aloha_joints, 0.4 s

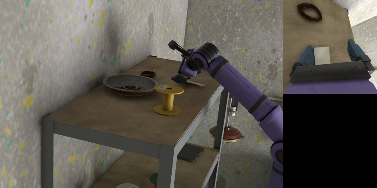R joints 69 -22 50 71 -14 70 155, 647 -83 459, 60 -64 -47, -12 -66 75, 94. Camera 253 1443 881, 32 -89 -32, -93 -36 7
[1.200, -0.385, 0.873, 1.236, -0.253, 1.219, 2.705, 1.00]

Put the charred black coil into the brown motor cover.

[1.243, -0.331, 0.965, 1.100, -0.233, 1.313, 2.733, 1.00]
